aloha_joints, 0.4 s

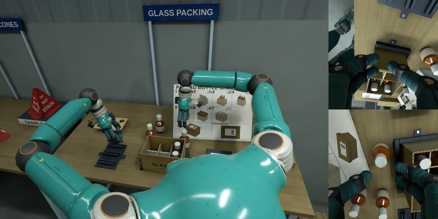R joints 93 61 -71 98 100 -90 -81, 471 -182 1025, 0 4 -100, -75 66 3, 36, tips 0 -27 145, 12 26 146, -12 26 147. L joints 91 56 -68 82 -65 88 21, 491 136 1038, -16 -32 -93, 90 -44 -1, 13, tips 0 15 145, 12 -14 147, -12 -14 147. Torso joints 484. Base. Camera -269 205 1681, 77 -30 -57, -40 -91 -6
[1.588, 0.978, -1.190, 1.438, -1.143, 1.532, 0.361, 0.10, 0.000, 0.015, 0.145, 0.012, -0.014, 0.147, -0.012, -0.014, 0.147, 1.621, 1.068, -1.238, 1.716, 1.742, -1.573, -1.418, 0.29, 0.000, -0.027, 0.145, 0.012, 0.026, 0.146, -0.012, 0.026, 0.147, 0.484, 0.000, 0.000, 0.000]

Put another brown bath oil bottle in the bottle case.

[1.587, 0.978, -1.191, 1.434, -1.142, 1.534, 0.357, 0.10, 0.000, 0.016, 0.145, 0.012, -0.015, 0.147, -0.012, -0.014, 0.147, 1.622, 1.065, -1.239, 1.713, 1.741, -1.574, -1.417, 0.29, 0.000, -0.027, 0.145, 0.012, 0.026, 0.146, -0.012, 0.027, 0.147, 0.484, -0.002, -0.021, 0.049]
